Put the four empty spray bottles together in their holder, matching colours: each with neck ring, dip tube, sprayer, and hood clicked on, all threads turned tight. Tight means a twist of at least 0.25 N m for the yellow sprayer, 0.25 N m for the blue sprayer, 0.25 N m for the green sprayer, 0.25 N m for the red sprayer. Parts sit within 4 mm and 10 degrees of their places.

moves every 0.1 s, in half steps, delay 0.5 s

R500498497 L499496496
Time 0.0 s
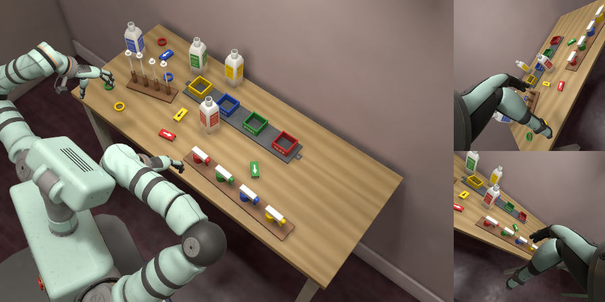C559 R453767392500600500586500551081t513490603i518589604m503590605e484717326 L396768468500600500414500449080t513510603i518411604m503410605e316766460

hold
R497500497498498504500
R495506494497494508500e507506496
R492512494495492515500e512510492
R489516494493488522500e516514488
R486520494494484529500e519518485
R481520493495484537500e525524483
R471518494496484547500e528528480
R460512498500486557500e529532479
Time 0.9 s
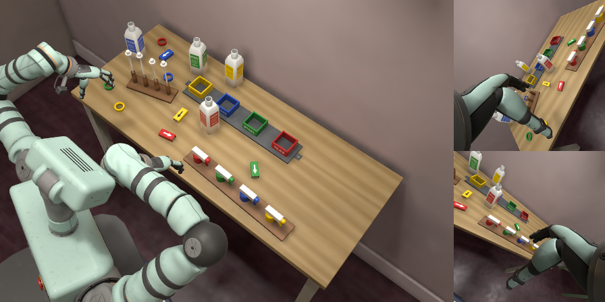C559 R452768392497600498585504553081t513490603i518589604m503590605e485717326 L396767468500600500414500449080t513510603i518411604m503410605e316766460

R449500503503496567500e529534479
R434482508506512578500e526538487
R421460514500530594500e526540490
R417438521488546607500e526542496
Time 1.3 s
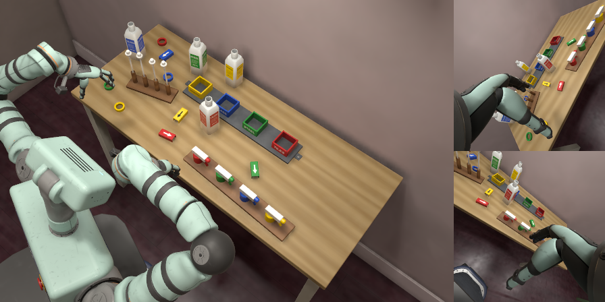C559 R448772391476597492575524561081t513490603i518589604m503590605e489721323 L396767468500600500414500449080t513510603i518411604m503410605e316766460

R426414528474558618500e524548506
R448396538460562627500e525552504
R479386546446564634500e524556506
R515388553434562639500e522556504
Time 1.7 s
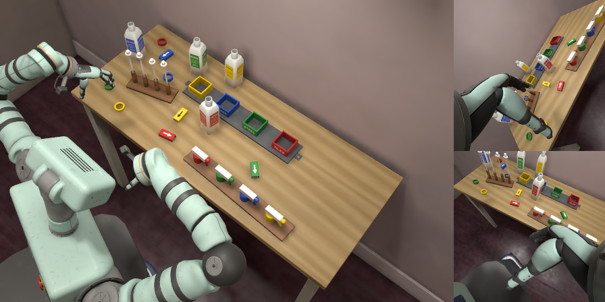C559 R435772392433574493554555564081t513490603i518589604m503590605e495728319 L396767468500600500414500449080t513510603i518411604m503410605e316766460

R552402561425560647500e520558504
R583426563416554653500
R606456558414546652500
R614480543417540644500
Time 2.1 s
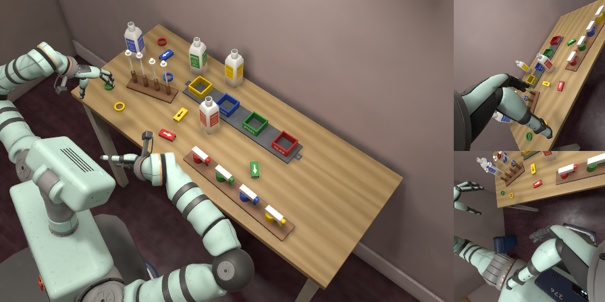C559 R419753400403499524508593536081t513490603i518589604m503590605e500737319 L396767468500600500414500449080t513510603i518411604m503410605e316766460

R607488517426532628500
R593484487439526609500e507504456
R587480468449524594500e504494445
R602488457454532590500e502496439
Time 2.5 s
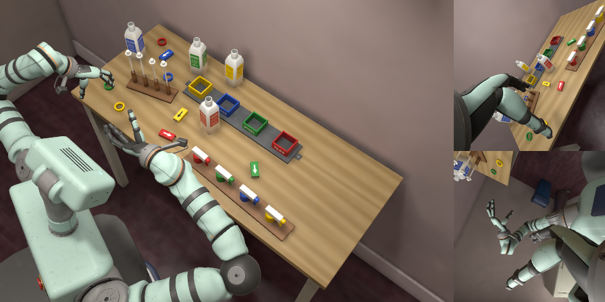C559 R431730416463449578421561503081t513490603i518589604m503590605e504748320 L396767468500600500414500449080t513510603i518411604m503410605e316766460

R630510448454544587500e502512431
R655538434453554585500e500522422
R665560409450562582500e495526416
R655572385451564574500e489528413
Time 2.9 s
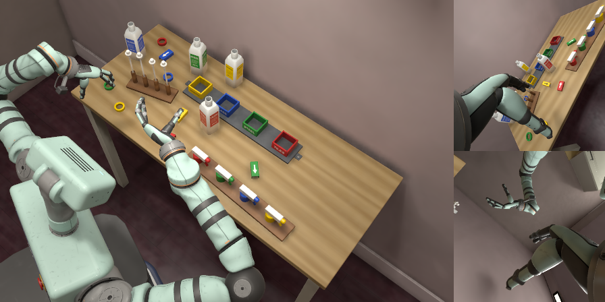C559 R456728421519495598405473517081t513490603i518589604m503590605e506753313 L396768468500600500414500449080t513510603i518411604m503410605e316766460

R632574369453560564500e482520414
R604568361455554554500e477514421
R577560361458548546500e474510429
R553548367462542539500e470500433
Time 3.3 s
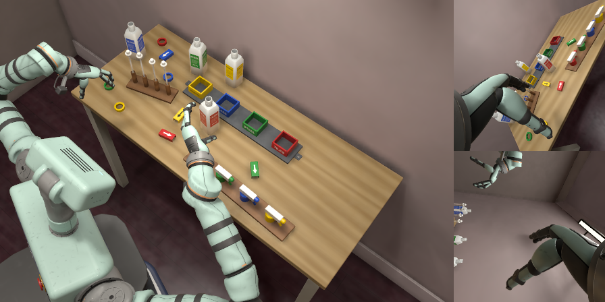C559 R485733410534547582450435558081t513490603i518589604m503590605e506754297 L396767468500600500414500449080t513510603i518411604m503410605e316766460

R534538379466534534500e471496443
R520528393470528530500e475494458
R512520409475522523500e478494466
R506512425478516517500e483496475
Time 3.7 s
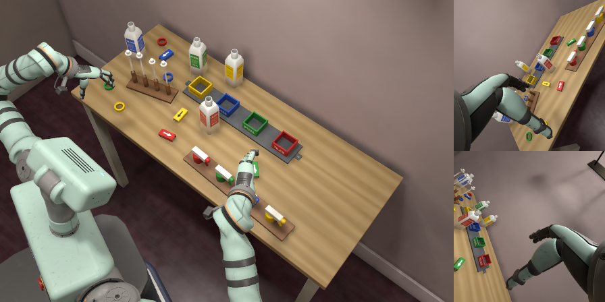C559 R514751382528586543514452587081t513490603i518589604m503590605e502759278 L396767467500600500414500449080t513510603i518411604m503410605e316767460

R499508442482512513500e487496482
R497504460488510508500e491494490
R498500477493506504500
hold
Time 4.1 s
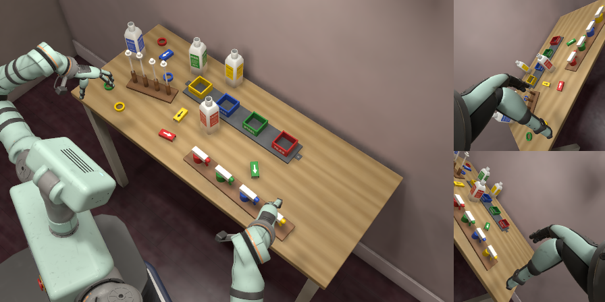C559 R522761354510598514546482587081t513490603i518589604m503590605e496759265 L396767467500600500414500449080t513510603i518411604m503410605e316766460

hold
hold
hold
hold
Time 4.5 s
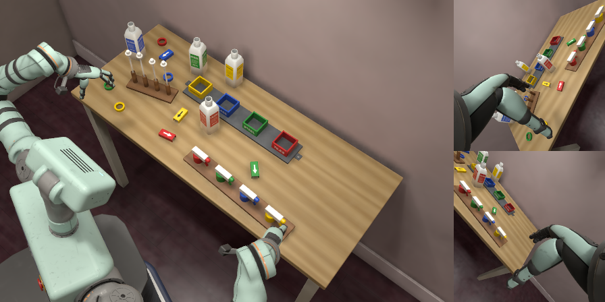C559 R522763341501600502555498583081t513490603i518589604m503590605e492757260 L396767467500600500414500449080t513510603i518411604m503410605e316766460

R496494496
hold
hold
hold
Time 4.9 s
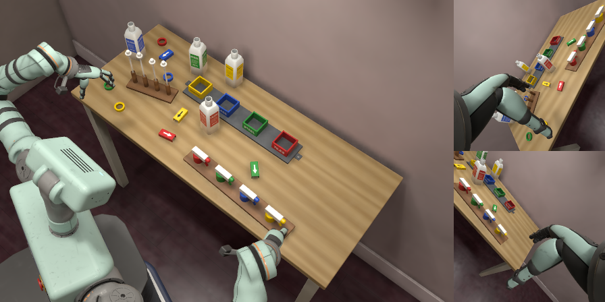C559 R522763340500600500556500583081t513490603i518589604m503590605e492757260 L397767467500600500414500449080t513510603i518411604m503410605e316766460

hold
hold
Li501500500m501500500
Li502500500
Lm502500500
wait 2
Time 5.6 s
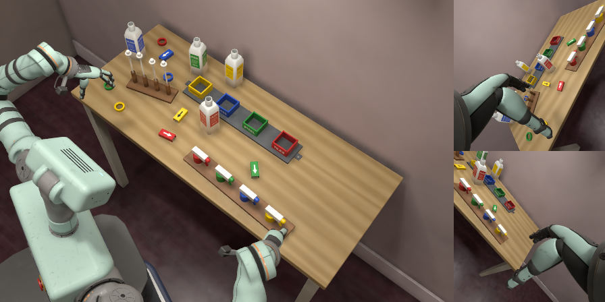C559 R522763339500600500556500583081t513490603i518589604m503590605e491757259 L396767467500600500414500449080t513510603i518411604m504410605e316766460

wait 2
L501508526500508500500t500496501i500508501m500505500
L504520553500516500500t500490501i500513501m500511500
L507530571500520500500t500488501i500513500m500512500
L510534583501524499500t500487500i500511500m500512500
L509536588501526499500t500489500i500505500m500511500
L509538591503526500500t500496500i500505500m500505500
L509538594503526500500t500499500i501500500
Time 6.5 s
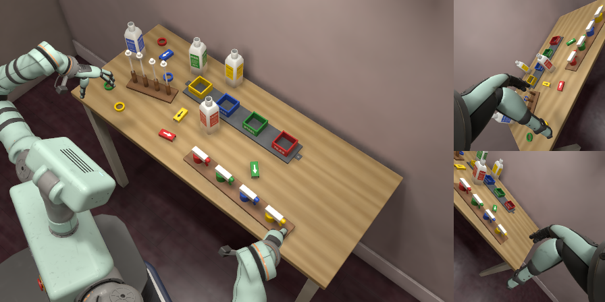C559 R522763339500600500556500583081t513490603i518589604m503590605e491757259 L397768470500600500413500451080t513509604i520413605m506412605e316767461

L510536593501528499500t500487499i500507500m500505499
L509536588501526499500t500499500i500502500m500502500
R499498499 L508538581503524500500t500490499i499506499m500506499
L505536563503520500500t500503500i500498500m500500501
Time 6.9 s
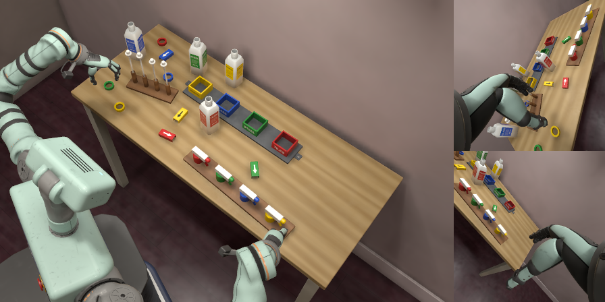C559 R522763340500600500556500583081t513490603i518589604m503590605e491757259 L399776487500600499406500467053t513494605i520428605m506427605e319772463

L505530541504514499500m500499500
L502516520503508497500
Lm500499500
L499496499
